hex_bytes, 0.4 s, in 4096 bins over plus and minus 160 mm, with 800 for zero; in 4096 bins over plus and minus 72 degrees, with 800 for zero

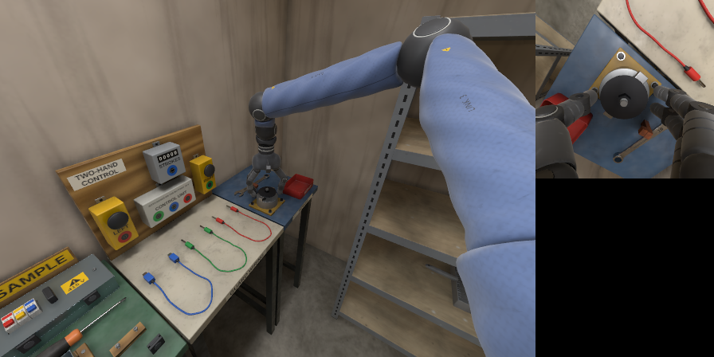R -5 508 728, 1 100 -1, -100 1 -4, 88, tips 0 -56 177, 15 55 178, -15 54 178. Base. Head -13 31. Camera 582, 0 53 85, 100 0 0

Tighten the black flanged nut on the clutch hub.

7FF8008268008008006E98008177FB8007E07FE8007DB7FF800800800800800
